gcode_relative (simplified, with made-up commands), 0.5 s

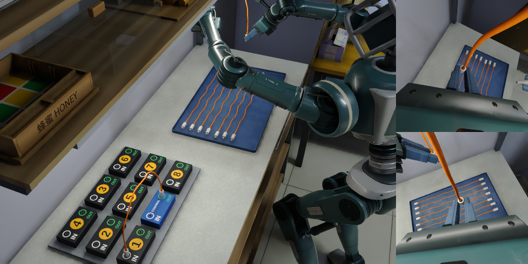R 563 135 1091, 56 31 -77, 49 -87 1, 13. L 667 265 1089, 49 -42 -77, -65 -76 0, 13. Base. Camera -614 1096 1882, 65 -40 -65, -52 -85 0

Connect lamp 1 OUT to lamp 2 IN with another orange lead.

T1 G91 G1 X0.0 Y0.0 Z0.0 A0.0 B0.0 C0.0 S0.0
T2 G91 G1 X0.0 Y0.0 Z0.0 A0.0 B0.0 C0.0 S0.0
M100 (base) -13.7 24.2 2.2
